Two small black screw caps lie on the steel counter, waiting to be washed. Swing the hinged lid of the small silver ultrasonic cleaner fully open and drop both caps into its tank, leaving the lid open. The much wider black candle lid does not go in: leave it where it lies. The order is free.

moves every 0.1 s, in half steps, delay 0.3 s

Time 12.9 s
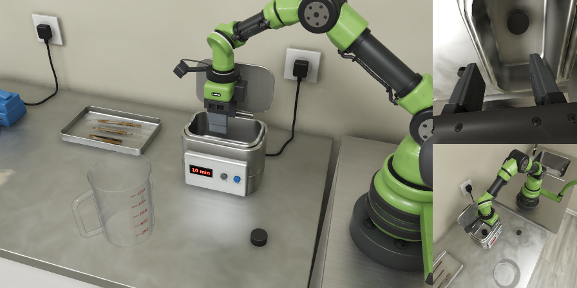C537 R506631437502600500531500595061

R543550386497500493500
R538572398497500495500
R534588409
R527602423498500496500
R525604435
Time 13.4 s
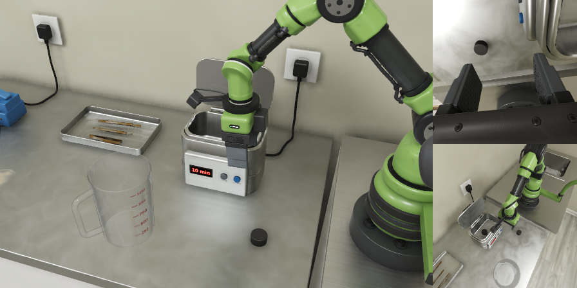C537 R515637413508600498531500595065

R519592451
R514572464
R508544480
hold
hold
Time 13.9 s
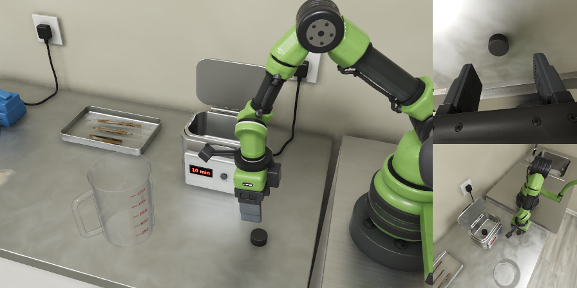C537 R521657398510599497531499595065

hold
hold
R504526498500500500495
R507550497500500500489
R509566496
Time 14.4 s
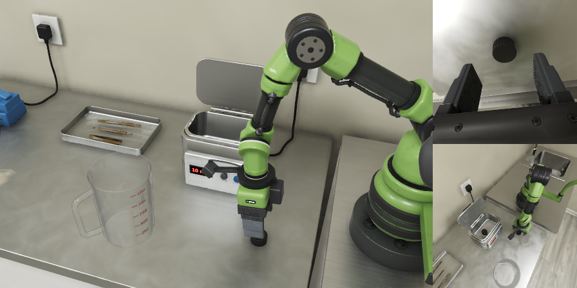C537 R522661396510599497531500595065

R509562496499500498500
R508544498
hold
hold
R500500500500500500460
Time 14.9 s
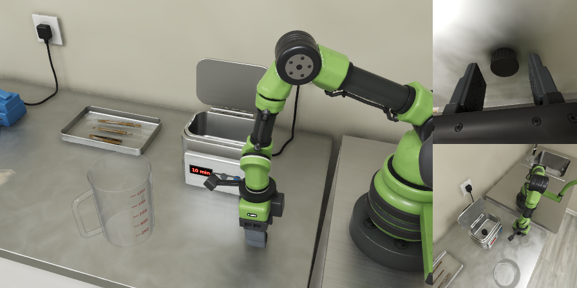C537 R523670396510599497531500595054

R500500500500500500460
R500500500500500500460
hold
hold
hold
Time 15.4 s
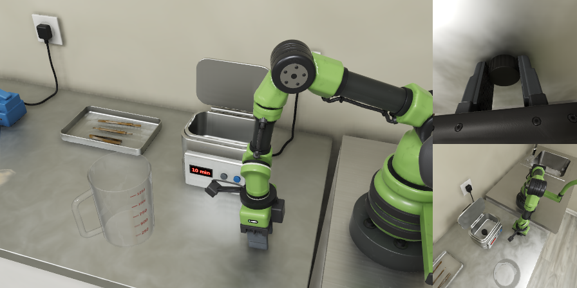C537 R523673396511599497531500595033

R499474503
R497446508501500502500
R492416526500500504500
R490398545502500508500
R487388557503500507500
R488386563504500509500
R486388569504500509500
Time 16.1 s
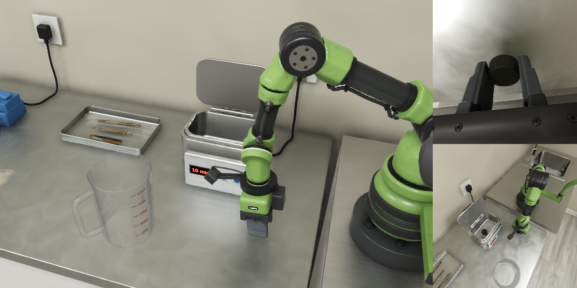C537 R522661399508600497531501595033

R485392576504500509500
R482404588503500507500
R479420601503500505500
R477442615
R477464624
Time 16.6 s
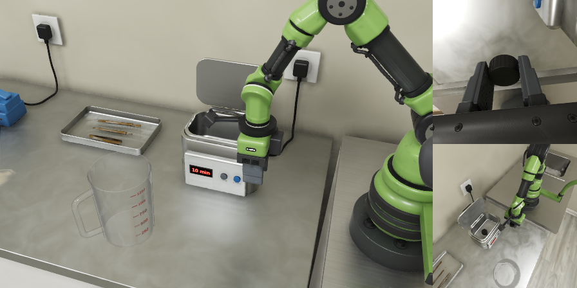C537 R519638414502600499531501595033

R476490627503500501500
R478514621
R484550592
R488578559
R494594529
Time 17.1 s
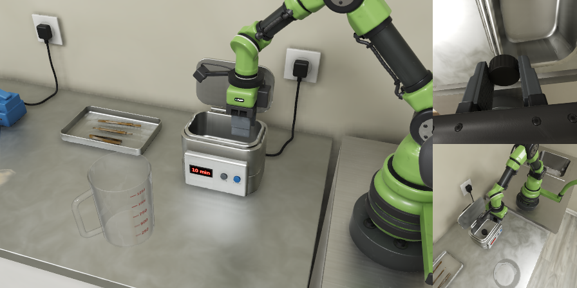C537 R514631438500600499531501595033

R497592512
R500578504
R500562500500500500513
R500538500
R500520500
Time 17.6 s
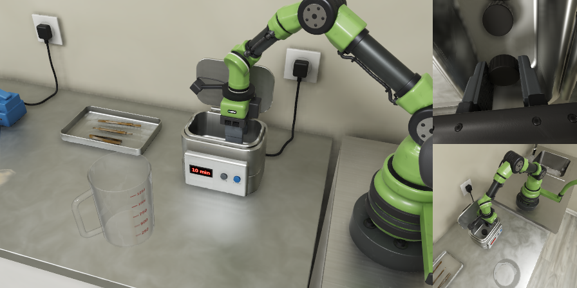C537 R513648446500600500531500595033

hold
hold
hold
R500476500
R500448500
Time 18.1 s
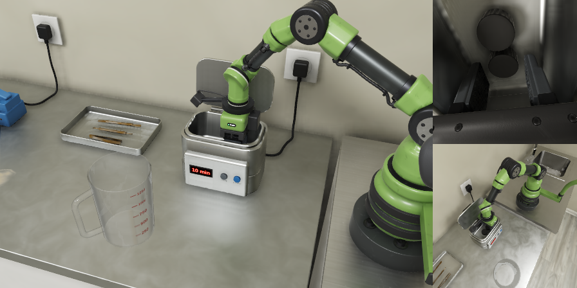C537 R513653446500600500531500595046

R500414500
R502394499500500500510
R507384492
R516384482500500500526
R529392464
R541404452500500500517
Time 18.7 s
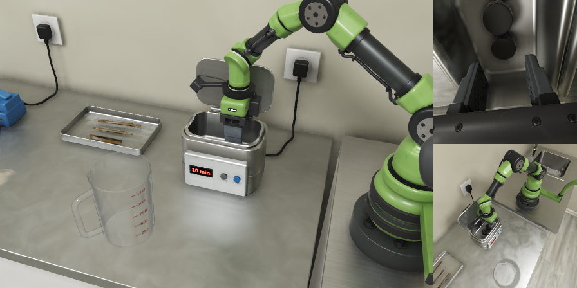C537 R513641446500600500531500595056

R541424452
R534444459
R521468474
hold
R505496496
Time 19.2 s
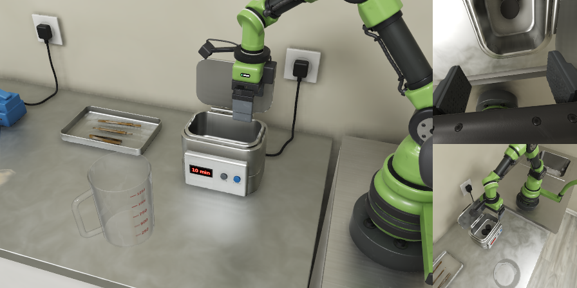C537 R518619439499600501531500595094

hold
hold
hold
hold
hold
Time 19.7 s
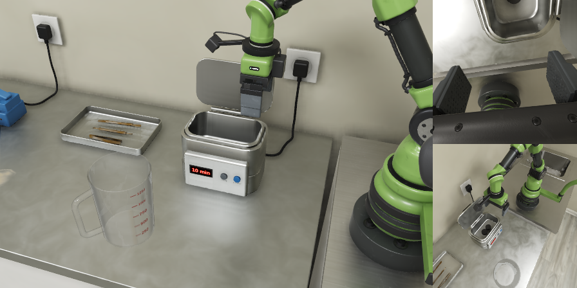C537 R521615436500600500531500595094

hold
hold
hold
hold
hold
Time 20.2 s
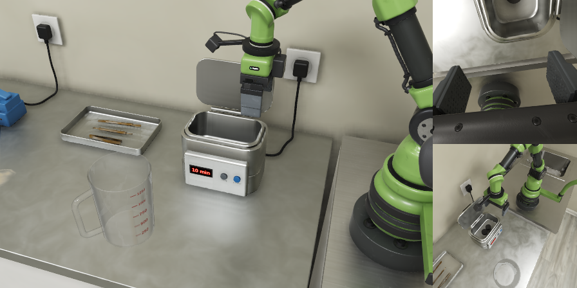C537 R521615436500600500531500595094

hold
hold
hold
hold
hold
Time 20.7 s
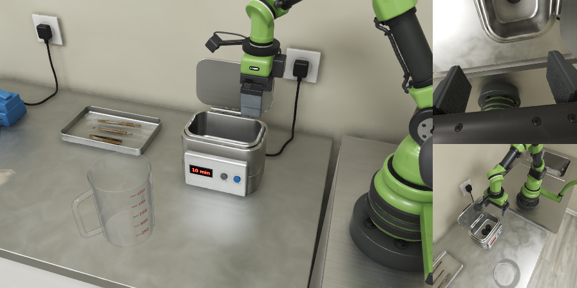C537 R521615436500600500531500595094

hold
hold
hold
hold
hold
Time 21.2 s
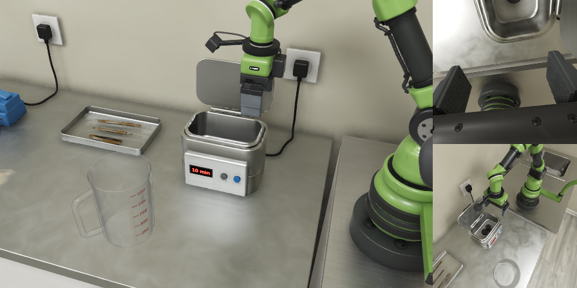C537 R521615436500600500531500595094

done
